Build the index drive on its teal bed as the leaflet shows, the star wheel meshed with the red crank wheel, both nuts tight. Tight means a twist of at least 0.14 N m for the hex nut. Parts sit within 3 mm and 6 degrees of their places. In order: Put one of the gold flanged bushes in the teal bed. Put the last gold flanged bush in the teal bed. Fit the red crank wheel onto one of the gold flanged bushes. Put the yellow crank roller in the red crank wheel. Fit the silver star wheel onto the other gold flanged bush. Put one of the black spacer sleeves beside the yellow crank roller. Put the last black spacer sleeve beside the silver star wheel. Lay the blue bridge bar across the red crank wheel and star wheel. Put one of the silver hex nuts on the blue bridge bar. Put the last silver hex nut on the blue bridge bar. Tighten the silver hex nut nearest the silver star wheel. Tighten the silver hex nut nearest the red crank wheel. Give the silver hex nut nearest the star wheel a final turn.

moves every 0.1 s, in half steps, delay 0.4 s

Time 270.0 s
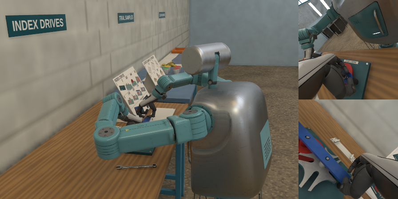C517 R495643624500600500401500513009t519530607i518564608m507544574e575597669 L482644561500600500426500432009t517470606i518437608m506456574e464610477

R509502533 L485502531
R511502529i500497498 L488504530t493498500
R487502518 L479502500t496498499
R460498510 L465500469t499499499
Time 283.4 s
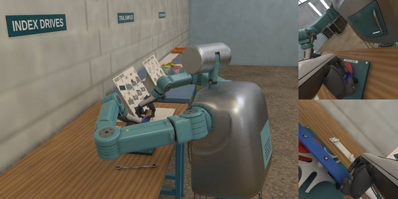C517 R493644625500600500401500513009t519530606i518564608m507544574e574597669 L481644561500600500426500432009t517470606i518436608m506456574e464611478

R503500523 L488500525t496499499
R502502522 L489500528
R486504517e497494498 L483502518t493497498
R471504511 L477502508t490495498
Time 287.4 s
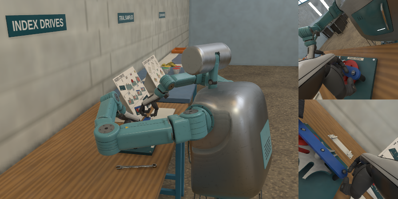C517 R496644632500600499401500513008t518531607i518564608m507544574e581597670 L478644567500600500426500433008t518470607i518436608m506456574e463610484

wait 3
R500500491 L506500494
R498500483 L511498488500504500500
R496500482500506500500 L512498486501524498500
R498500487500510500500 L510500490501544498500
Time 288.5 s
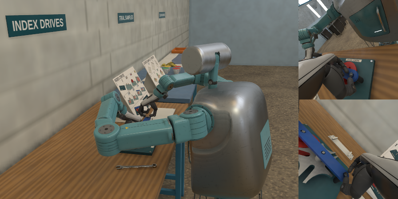C517 R495644629500600500401500515008t518531607i518564608m507544574e578597670 L480644565500600500421500438008t518470607i518436608m506456574e463610484

L500500500499502502500
hold
Rt499502500i500497500 Lt500497500i500503500
Rt499505500i500495500 Lt500495500i501505500
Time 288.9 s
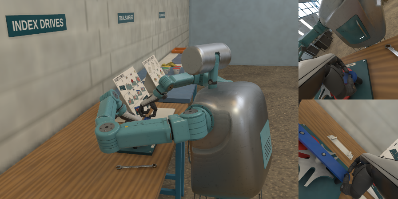C517 R495644628500600500402500518008t518531607i518564608m507544574e577597669 L481644564501600501405501468008t518470607i518436608m506456574e463611492

Li501505500
Rt500503500i500495500 Li501505500
Rt501497500i501495500 Lt500503500i500505500
Ri501495500 Li500505500
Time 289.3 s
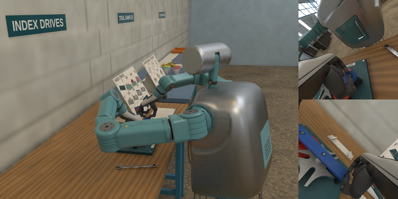C517 R495644628500600500402500517008t518531607i518563608m507544574e577597669 L481644564500600500405500469008t518469607i518437608m506456574e463611492

Rt501502498i501497498 Lt500498498i500503498m500500499
Rt500504498m500500498 Lm500500498
Rt500505498i500497498 Lt501495498i501504497m500500498
Ri500496498m500500497 Lm500500498
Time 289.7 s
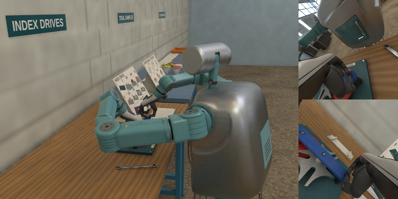C517 R495644628500600500402500517002t517533607i518558608m507544574e577597669 L481644564500600500405500469002t518466607i519442608m506456574e463611492

Rt500504498i501495498 Lt500496498i501506497m500500498
Rt500505498i501494497 Lt500495498m500500498
Rm500500499 Li501507497
Rt500506497i501493496m500500499 Lt501494497m500500499
Lt501493497i502508496m500500499
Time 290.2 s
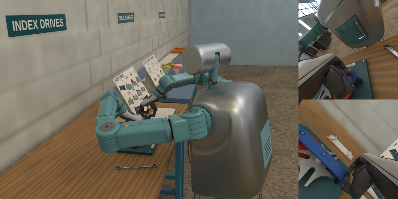C517 R495644628500600500402500517002t518534606i518557608m507544572e577597669 L481644564500600500405500469002t518466606i519443608m506456572e463611492

Rt501507497i502492496m500500499
Lt501492496i502509495m500500499
Rt501508496i502491495m500500498
Rt500510495i501490495 Lt500491495i501510494m500500499
hold
Rt500511495i501489494 Lt501490495m500500499
Lt501489494i502511493
Rt501512494i502488493m500500499
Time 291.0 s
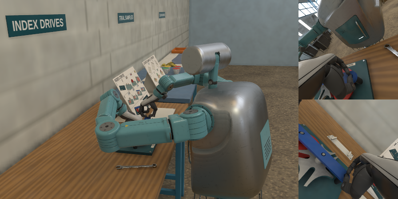C517 R495644628500600500402500518002t518534606i520557608m507544569e577597669 L481644565500600500405500469002t518466606i520443608m506456569e463611492

Lt502488493i503512492m500500499
Rt502513493i503487492
Lt502487493i503513492m500500499
Rt502514492i503486491
Lt502486492i503514491m500500499
Rt502515491i503485490m500500499
Lt502485491i503515490
Rt502517491i503484490
Lt502484490i503516489m500500499
R500502500500504500500t502518490i503483489m500501499 L498502499500502500500
R500502500500518500500 L498502499500514500500t502483490i503517489e500494512
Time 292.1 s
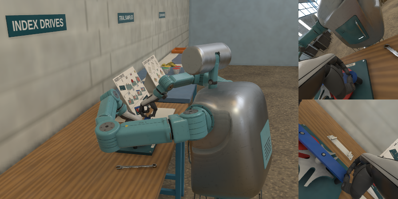C517 R495644628500600500402500518002t518534607i519557608m507544567e577597669 L481644564500600500405500469002t518466606i519443608m506456567e463611492

R500504500501532498500t502519489i504482488 L500502500500528500500
R502504501501538498500 L500502500500534500500t502482489i504518488m500499499
R502504501500540500500t503520488i504481487m500500499e474492492 L501502498498536499500
R502504501500540500500 L501502498498536499500t501481488i504519487
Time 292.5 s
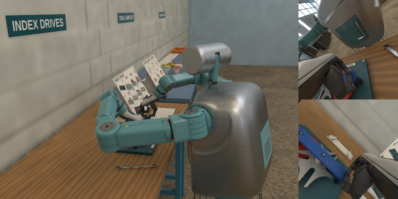C517 R495644628500600499402500520002t518534607i519557608m507544566e577597669 L481644564500600500404500470002t518466606i519443608m506456566e463611492

R503504499500540500500t504521487i504480486 L501502498500534500500
R503504499500540500500 L499502497500522500500t501480487i505520486m500500499
R503504499501538498500
R503504499501524498500t504522486i504479485m500500499 Lt501479486i505521484
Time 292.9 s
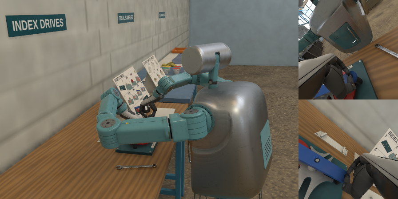C517 R495644628500600500411500546002t516534607i519557608m507545565e572596668 L481644564500600500400500495002t519466607i518443608m506455565e463610498

hold
Rt505523485i504478484m500500499 Lt501478485i505522483m500500499
hold
R502504501500504500500 L498502499500504500500
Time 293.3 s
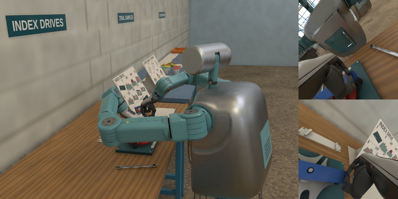C517 R495644628500600500427500568002t516534607i519557609m507545565e565595665 L481644565501600500400501507002t519466607i518443609m506455564e463610502

R503504499498512499500 L499504497500514500500e501492507
R503504499498520499500t505524484i504478483m500501499 L499504497500522500500e501484514
R503504499501526498500 L499504497499526502500e501476514
R503504499501526498500 L499504497500526500500e501476514
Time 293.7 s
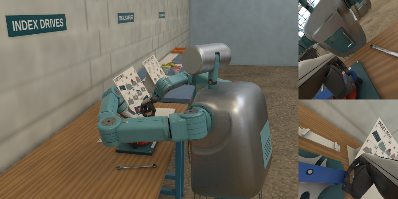C517 R495644628500600500428500569002t516534607i519557609m507545564e564595664 L481644565501600500400501507002t519466607i518443609m507455563e463610502

R503504499500516500500 L499504497500516500500
hold
hold
R503502499t505519489i503482488 L499502497t500482490i504518488
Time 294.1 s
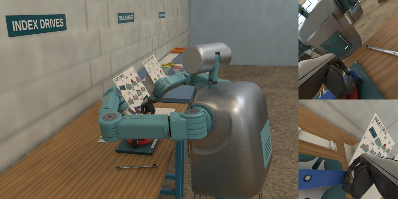C517 R495644628500600500439500579002t516534607i519557609m507545563e561595663 L481644564500600500402500522002t520466607i518443609m507455563e464607505

Rt502507497i501493497 L499500497t499494497i501507497
R503500499t500499500i500501500 L499498497t500501500i500499500
R503496499t500498500 L498496499t500502500e500486500
R505492503t500497500i500502500 L500492504500502500500t501502500i500498500e500476504
R509486508t500496500i500503500 L503488511t501503500i500497500e501478510
R513488510t500495500i499507500m500499503 L506488517t499506501i499493500m500501502e503486515
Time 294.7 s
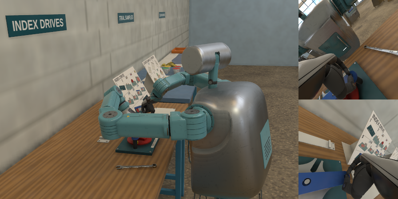C517 R495644628499600500442499582003t516534607i519557609m507546563e560594662 L481644564500600500403500525002t520466607i518443609m507455563e464605506

R514490508t501497500i499506499m500498507 L506488517t498503500i499494499m500501506
R510494506t501499500m500498507 L505494512m500502507
Ri499501499m499499507 Li500499499m500501507
Rt501501500m499500505 Lt499499499m500500505
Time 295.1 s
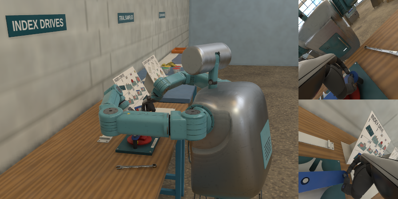C517 R497642629500600500443500582006t516531607i519559609m507546563e561594662 L481642565500600500404500526005t520468607i518441609m507455563e464602507

Li500501500m500499504
hold
hold
Rm500500501
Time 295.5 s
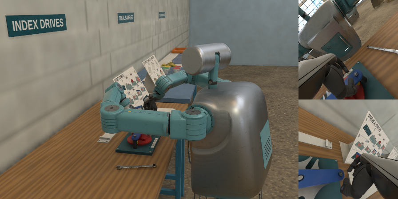C517 R499641630500600500443500582010t517529607i518565608m507543571e563593664 L482641568500600500404500526010t518471607i517435608m507457570e464600509

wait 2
R500488500t500493501i499505500e501486498 L500488500t499506501i499494500
R502472501t499489501i498511500 L501472498t499511501i499489499
R513448505t498486501i498513501 L509448489t498513502i498486501
R526430510e530450503 L519430479t499510501
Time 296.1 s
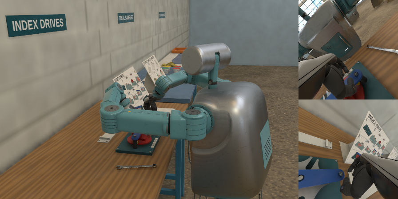C517 R499641630500600500443500582010t517530607i518565608m506543574e563593663 L482641568500600500404500526010t518471606i517435608m507456574e464601509

R542420515e549436507 L530420467t499505501
R554420519t500498500e563436506 L540420458e497478485
R561424523e569452507 L543424453e499462465
R562428524e573460505 L545428450e502452460
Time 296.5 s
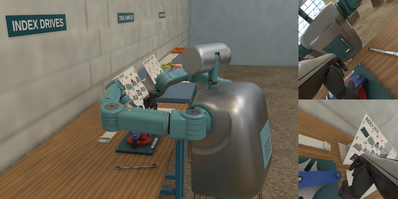C517 R500635631500600500443500582024t516520608i516575608m506543574e564589664 L483635567500600500404500526024t517480607i516425608m507456574e464598509

R563432522e572464502 L546432451e503456463
R558438519e563480503 L542440455
R541456517e543490501 L530456467
R525474512e529490498 L518474480
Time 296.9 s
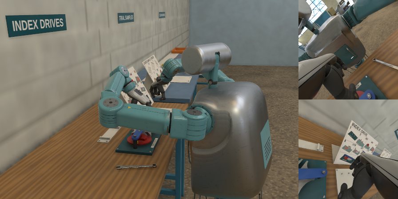C517 R510618635499600500443499582032t516515608i516579609m506543574e577577665 L491618559500600500404500527032t516485608i515421609m507456574e464590503

R511488504e516488495 L508488491
Re504494498
R500500500 L500500500
hold
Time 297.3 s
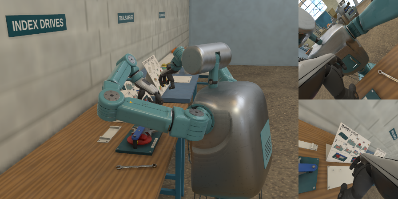C517 R522605639499600500443500582032t516514608i516579609m506543574e591572666 L500605549500600500404500526032t516485608i515421609m507456574e465582496

hold
hold
hold
hold
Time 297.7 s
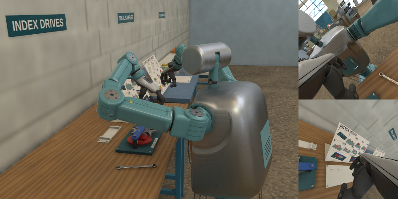C517 R524603640500600500443500582032t516514608i516579609m506543574e593571666 L501603548500600500404500526032t516485608i515421609m507456574e465581495

hold
hold
hold
hold
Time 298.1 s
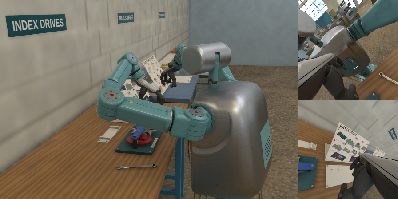C517 R524603640500600500443500582032t516514608i516579609m506543574e593571666 L501603548500600500404500526032t516485608i515421609m507456574e465581495

hold
hold
hold
hold
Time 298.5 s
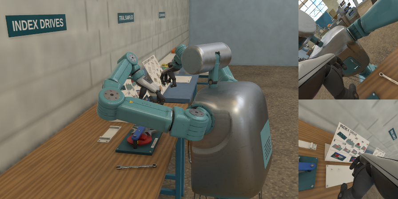C517 R524603640500600500443500582032t516514608i516579609m506543574e593571666 L501603548500600500404500526032t516485608i515421609m507456574e465581495

done
